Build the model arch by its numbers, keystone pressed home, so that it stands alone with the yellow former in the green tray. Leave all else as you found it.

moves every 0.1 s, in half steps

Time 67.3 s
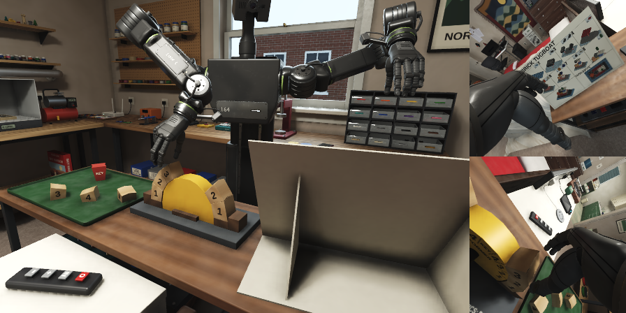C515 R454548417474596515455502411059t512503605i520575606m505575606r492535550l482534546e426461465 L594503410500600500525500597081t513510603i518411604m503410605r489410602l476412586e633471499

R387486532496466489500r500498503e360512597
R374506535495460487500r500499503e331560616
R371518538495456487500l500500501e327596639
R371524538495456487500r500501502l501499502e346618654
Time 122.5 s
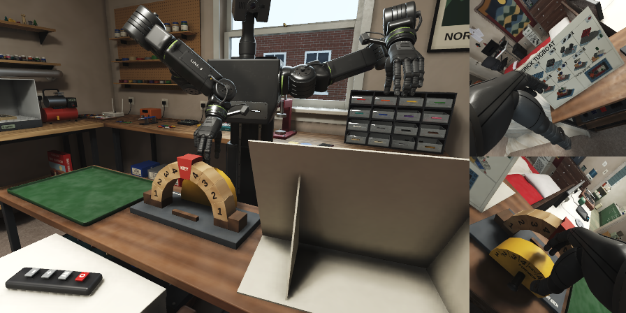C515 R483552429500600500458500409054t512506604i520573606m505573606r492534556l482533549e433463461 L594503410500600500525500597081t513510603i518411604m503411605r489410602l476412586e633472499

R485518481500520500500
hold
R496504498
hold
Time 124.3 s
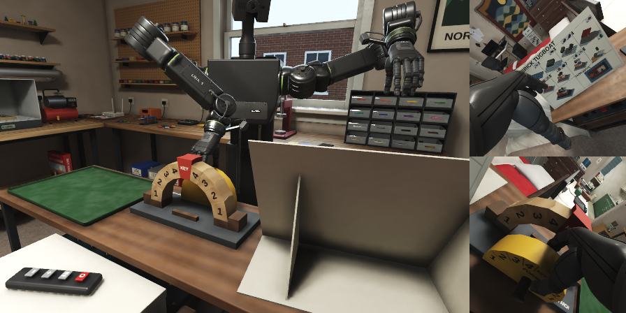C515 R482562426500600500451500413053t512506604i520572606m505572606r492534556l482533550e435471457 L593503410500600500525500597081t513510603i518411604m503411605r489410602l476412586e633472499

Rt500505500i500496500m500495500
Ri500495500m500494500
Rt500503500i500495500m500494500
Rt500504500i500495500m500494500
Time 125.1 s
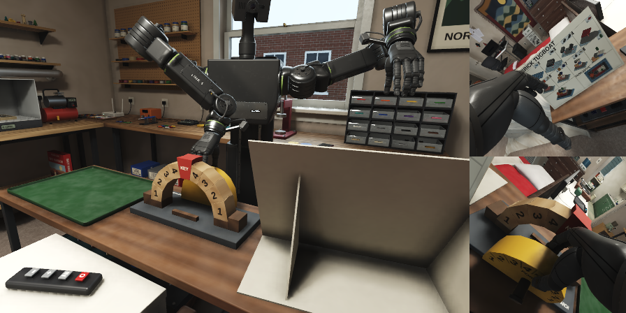C515 R482562426500600500451500413038t512511605i520562606m505563606r492534556l482532550e435471457 L593503410500600500525500597081t513510603i518411604m503411605r489410602l476412586e633472499

Rt501520496i499494498m500490497r500500497l500500498
Rt502525494i499490497m499488496
R499496502i499489498l501500498
R502486505i499489498m499487496r500500498l501501498
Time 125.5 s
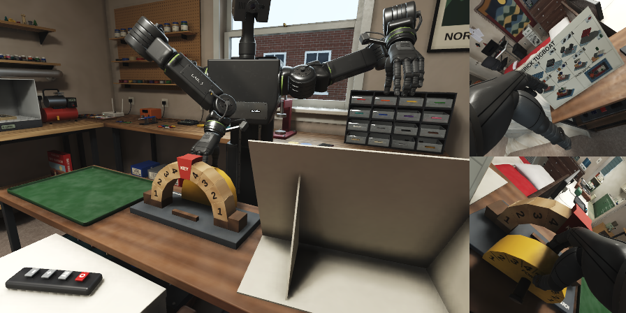C515 R482562426500600500451500413035t513514604i520562605m505562605r492534553l482533548e435471457 L593503410500600500525500597081t513510603i518411604m503410605r489410602l476412586e633472499

R502472510r500500498e503476508
R500454518r500500498l500500498
R492438525
R469424536r500500498l500500498e472430549
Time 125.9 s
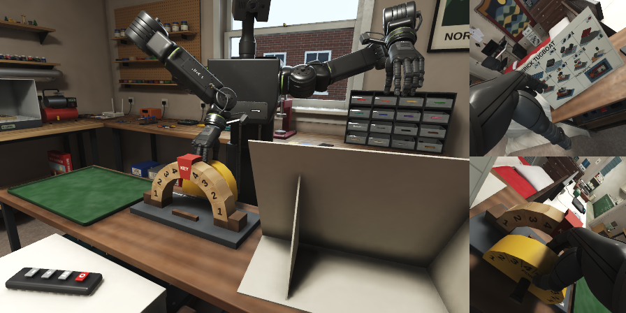C515 R482556428500600499451500413035t513514604i520562605m505561605r492533551l482533546e434466459 L594503410500600500525500597081t513510603i518411604m503410605r489410602l476412586e633472499

R441420545e457414570
R409428550t501523494r500500498l500501498e431422589
R389442551e406446599
R375460548e380484606
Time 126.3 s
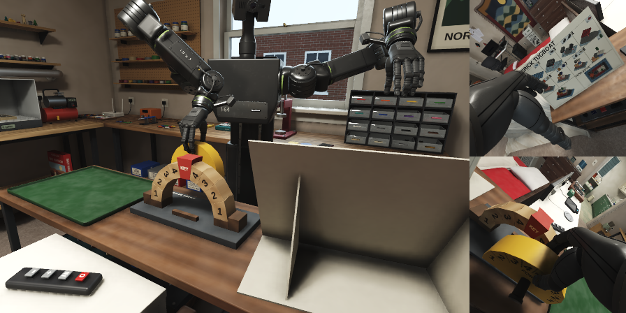C515 R470545435500600499451499413035t513514604i520562605m505561605r492533549l482534544e424454472 L594503410500600500525500597081t513510603i518411604m503411605r489410602l476412586e633472499

R367474545m500488496r500501499l500501499e372508614
R383488535502500501500
R423496523
R463498513
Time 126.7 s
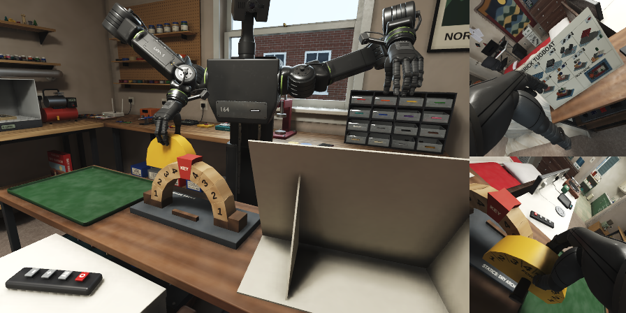C515 R451542441501600499452500413035t513514604i520562605m505561605r492534548l482535543e406455489 L593503410500600500525500597081t513510603i518411604m503410605r489410602l476412586e633472499

Rr499501499
hold
hold
hold
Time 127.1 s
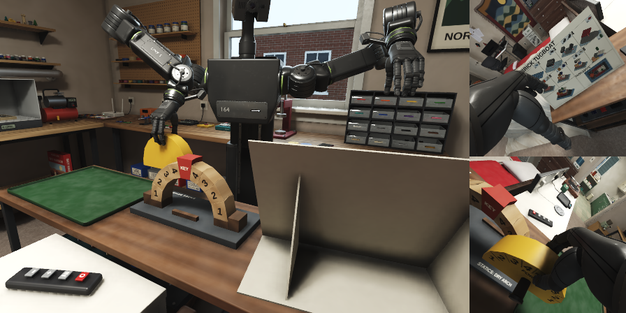C515 R450542441500600500452500413035t513514604i520562605m505561605r491535547l482535543e404456490 L594503410500600500525500597081t513510603i518411604m503410605r489410602l476412586e633472499

hold
hold
R480502508509502495500e474520521
R460506518518502491500e443544548
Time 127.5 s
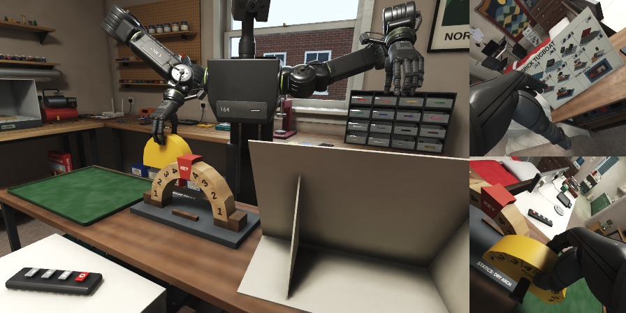C515 R449542442500600501451501413035t513514604i520562605m505561605r491535547l482535543e404456491 L594503410500600500525500597081t513510603i518411604m503410605r489410602l476412586e633472499

R432514530524500487500e412580582
R408520540527500486500e401608608
R388530544e404628631
R377540543509500495500e422642642
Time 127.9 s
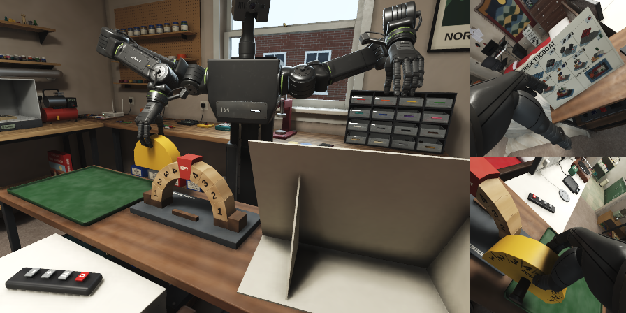C515 R436545447508599514452516414035t513514604i520562605m505561605r491535547l482535543e389472507 L593503410500600500525500597081t513510603i518411604m503411605r489410602l476412586e633472499

R372550536496500503500e443650650
R371556529488500507500e470640645
R381560521481500511500
R397560515481502513500
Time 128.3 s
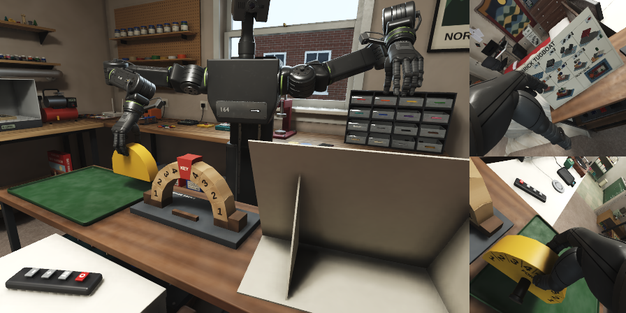C515 R416553452506599510452512413035t513514604i520562605m505561605r491535547l482535543e382494530 L593503410500600500525500597081t513510603i518411604m503411605r489410602l476412586e633472499

R429556508484502510500
R459548502489500508500t500523495r500501500
R482532500
hold
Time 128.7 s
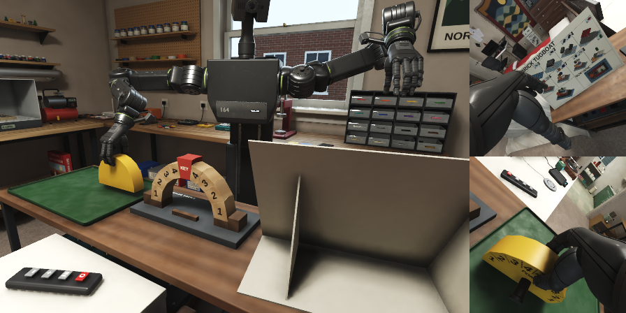C515 R407562453502600503451504413035t512514604i520561605m505561605r491536547l482535543e383500538 L593503410500600500525500597081t513510603i518411604m503411605r489410602l476412586e633472499

hold
hold
hold
R502498501
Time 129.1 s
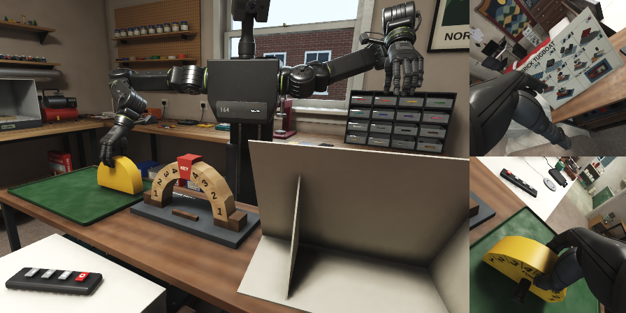C515 R406563453501600503451503413035t511514605i520561605m505561605r491536547l482535543e383500538 L593503410500600500525500597081t513510603i518411604m503410605r489410602l476412586e633472499

R502500501
R500506500
R499514502501500498500
R499516502t503524494
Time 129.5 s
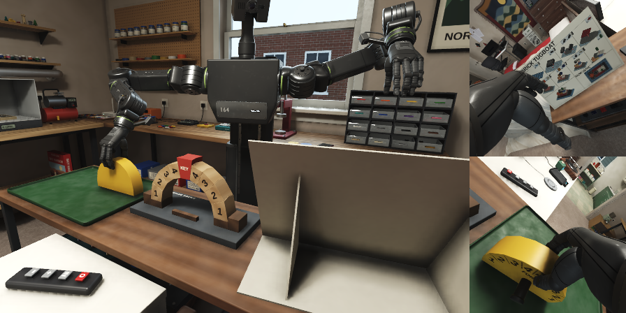C515 R406564452502600503451503413035t511514605i520561605m505561605r491536547l482535543e383500537 L593503410500600500525500597081t513510603i518411604m503410605r489410602l476412586e633472499

R499514502
R499508502
R501504503
hold
hold
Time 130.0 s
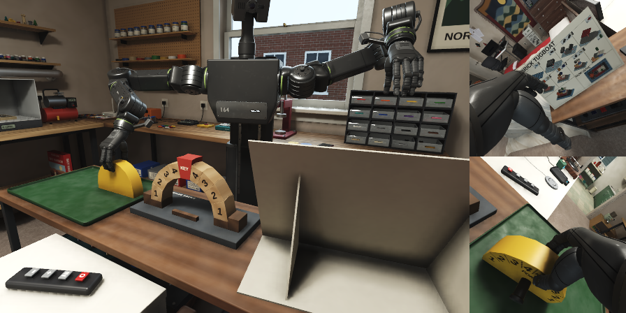C515 R406566452502600503451504413035t512514604i520561605m505561605r491536547l482535543e382500536 L593503410500600500525500597081t513510603i518411604m503411605r489410602l476412586e633472499

hold
Rt501518496i499492498m500490497
R499498502t500506499i500497499m500497499
Rt500499500i500501500m500501500
R499496502t500499500i500501500m500501500
Rt500499500i500502500m500502500
R501492503t500499500i500503500m500502500
R502480501t500496500i500506500m500506500r500499501l500500501
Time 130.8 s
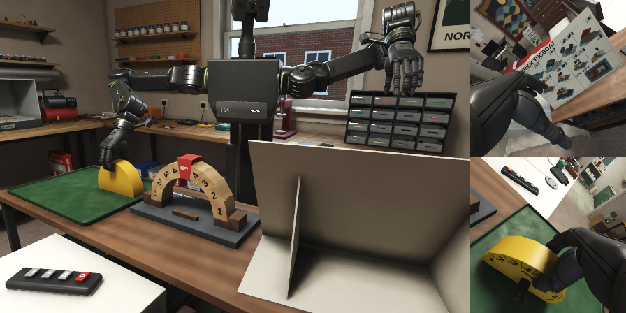C515 R406566452502600503451504413040t512511604i520564605m506564605r491536547l482535543e383500537 L593503410500600500525500597081t513510603i518411604m503411605r489410602l476412586e633472499

R502462501t500491500i500510500m500511500r500498503l501498502
R501440503t501487500i500514500m500515500r500499505l500499503
R501418503i500511500
R499402502r500500502l500499505
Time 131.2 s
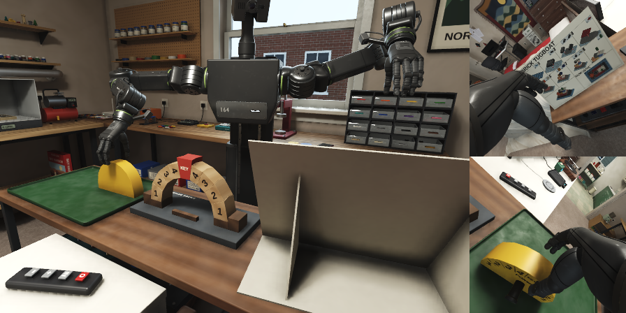C515 R406557452502600503451504413067t513499605i520578605m506579605r491534551l482534545e383500539 L593503410500600500525500597081t513510603i518411604m503410605r489410602l476412586e633472499

R499394502t500499500r500500502
R501402503
R501416503r500500502
R501446503500500500500r500500502
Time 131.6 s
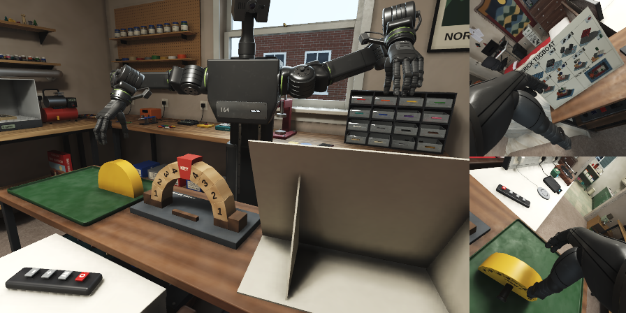C515 R406541452502600503451504413070t513498605i520580605m506580605r491534554l482532550e383500540 L593503410500600500525500597081t513510603i518411604m503411605r489410602l476412586e633472499

hold
hold
R499496502
hold
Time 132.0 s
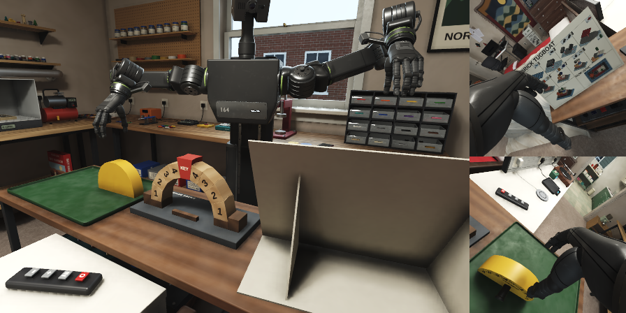C515 R406538452502600503451504413070t513498605i520580605m506580605r492534555l482532550e383499540 L593503410500600500525500597081t513510603i518411604m503411605r489410602l476412586e633472499

hold
hold
hold
hold
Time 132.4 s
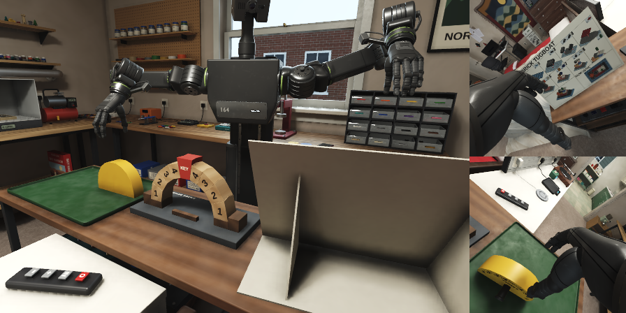C515 R406538452502600503451504413070t513498605i520580605m506580605r491534555l482532550e383499540 L593503410500600500525500597081t513510603i518411604m503410605r489410602l476412586e633472499

hold
hold
hold
hold
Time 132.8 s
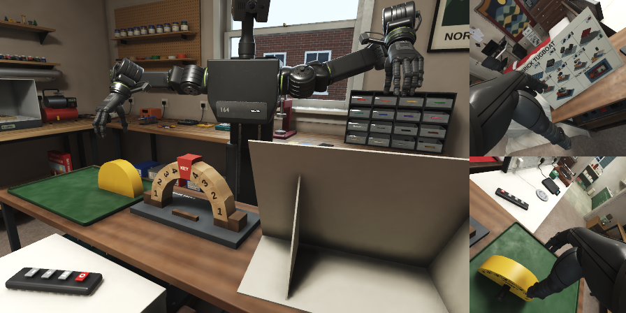C515 R406538452502600503451504413070t513498605i520580605m506580605r492534555l482532550e383499540 L593503410500600500525500597081t513510603i518411604m503411605r489410602l476412586e633472499

done
